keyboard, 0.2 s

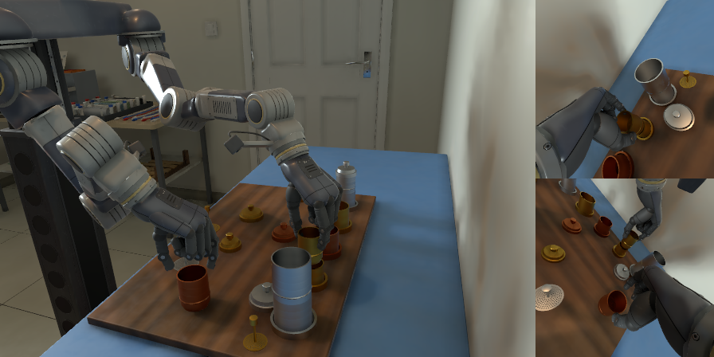R -145 358 564, 0 100 0, 100 0 -1, 34, tips 15 13 124, 15 81 126, 7 43 74, -10 40 66, -21 39 60. L 57 347 607, 0 100 0, -63 0 77, 24, tips 15 -18 124, 15 -72 126, 7 -44 68, -10 -41 61, -21 -41 55. Base. Camera 458, -2 36 93, 100 5 0

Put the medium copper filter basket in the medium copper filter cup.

R> d1 w1 L> d1 w1 x15
